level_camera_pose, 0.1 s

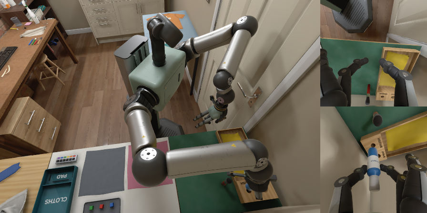R 352 709 98, 37 93 -6, 16 0 99, 24, tips 0 -22 144, 23 80 144, 0 20 146, -23 83 144. L 258 764 426, 0 100 0, 99 0 12, 24, tips 0 22 145, 23 -102 129, 0 -20 146, -23 -102 129. Base. Camera 917, -5 81 58, 100 6 0
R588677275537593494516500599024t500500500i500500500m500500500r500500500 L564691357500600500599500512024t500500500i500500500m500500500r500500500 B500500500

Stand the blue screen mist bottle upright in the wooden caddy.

R599681275538592497508500600009t500528486m500458475r500505496 L565691357500600500599500512024
